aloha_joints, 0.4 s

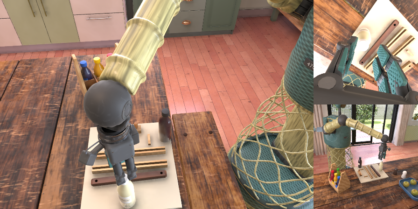R joints 116 1 46 63 -44 -70 38, 901 88 194, -1 0 -100, 8 -100 0, 43. Torso joints 588. Camera 941 412 741, -27 -65 -71, -92 39 0
[2.025, 0.019, 0.808, 1.106, -0.776, -1.217, 0.667, 0.39, 0.588]

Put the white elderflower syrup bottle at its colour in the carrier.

[2.020, 0.007, 0.808, 1.090, -0.772, -1.216, 0.665, 0.39, 0.588]
